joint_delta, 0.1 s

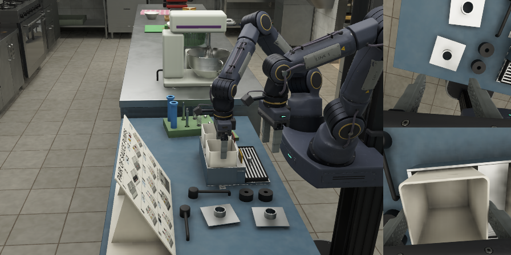R joints -32 54 9 86 -28 57 56, 439 83 122, 0 0 -100, 0 -100 0, 99. L joints -1 -2 -14 108 -21 71 4, 340 353 270, 0 0 -100, 18 -98 0, 58. Torso joints 528. Base. Camera 668 1473 820, -8 -91 -40, -100 8 1

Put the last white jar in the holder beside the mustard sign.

R500500499501499499500511 B500500500
